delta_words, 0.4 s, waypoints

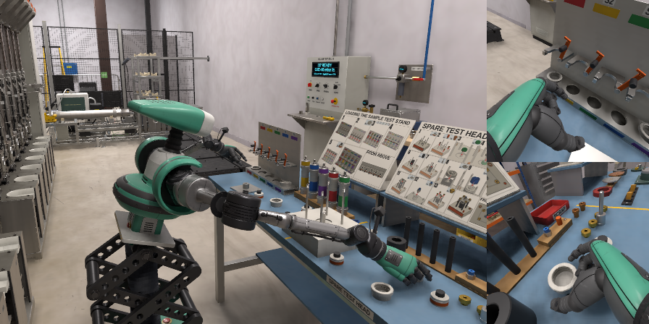R 498 582 985, 58 68 46, 62 0 -78, 51, tips 15 1 125, 15 91 125, 6 43 74, -10 40 66, -21 39 60. L -2 487 1911, 71 68 -20, -27 -1 -96, 52, tips 15 -1 124, 15 -92 125, 6 -44 74, -10 -40 66, -21 -39 60. Base. Camera 1407, 0 25 97, 100 0 0

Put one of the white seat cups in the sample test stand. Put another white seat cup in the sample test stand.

R right 5 down 5 away 3 tipaway 0 open 1t500500500i500500500m500500499r500500500l501500499 L right 0 open 1t500500500i500500500m500500500r500500500l500500500 B500500500
